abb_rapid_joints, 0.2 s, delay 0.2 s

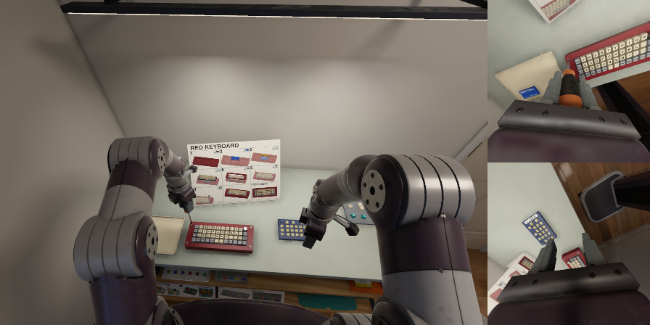R joints -1 -2 50 103 0 30 -70, 357 -183 1111, -1 0 -100, -94 33 1, 50. L joints 9 38 31 77 0 33 139, 492 260 1031, 0 0 -100, -53 -85 0, 30. Torso joints 892. Base. Head 4 45. Camera 23 5 1769, 70 4 -71, 6 -100 0
T_ROB_R: MoveAbsJ [-1.1,-2.2,49.9,103.0,0.2,29.6,-69.8], vmax, fine, tool0;
T_ROB_R: g_MoveTo 50.4;
T_ROB_L: MoveAbsJ [9.4,38.4,30.9,77.5,-0.1,33.3,138.7], vmax, fine, tool0;
T_ROB_L: g_MoveTo 30.4;
Set_torso [891.5];
Set_base [0.0,0.0,0.0];
Set_head [3.5,45.5];

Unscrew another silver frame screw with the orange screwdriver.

T_ROB_R: MoveAbsJ [-1.1,-2.1,49.9,102.9,0.2,29.6,-69.8], vmax, fine, tool0;
T_ROB_L: MoveAbsJ [9.4,38.7,30.9,77.3,0.0,33.1,168.2], vmax, fine, tool0;
T_ROB_L: g_MoveTo 0.0;
Set_base [-0.1,0.0,0.0];
